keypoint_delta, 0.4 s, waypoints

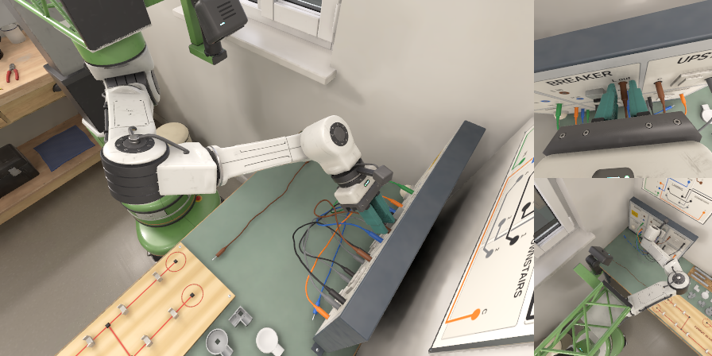R 237 529 257, 58 65 -50, -65 0 -76, 23. Base. Camera 1691, -2 81 58, 100 2 0

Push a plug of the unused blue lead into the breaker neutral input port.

R482485520 B500500500
